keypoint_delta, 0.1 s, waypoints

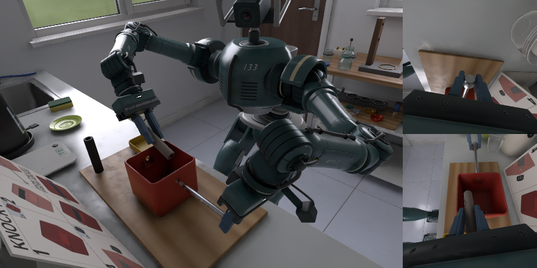R -147 367 582, 43 77 -48, -62 -14 -77, 22. L 30 420 348, -35 92 14, -72 -17 -67, 26. Base. Camera 512, -4 53 85, 100 7 0

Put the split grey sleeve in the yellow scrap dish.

R463518567528456470532463483 L501499500507501508490497493 B500500500
